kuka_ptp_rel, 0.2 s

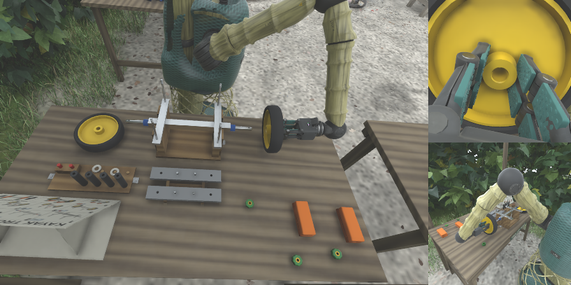R joints 132 -3 -24 106 -29 -98 -28, 484 -481 131, -94 -33 -12, -32 94 -6, 33. Torso joints 444. Base. Camera 376 -1086 768, -14 56 -82, 93 35 8

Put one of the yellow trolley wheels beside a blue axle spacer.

PTP_REL {A1 -1.27, A2 -0.03, A3 0.18, A4 1.65, A5 -1.51, A6 -0.92, A7 -1.15}
GRIP(20.6)
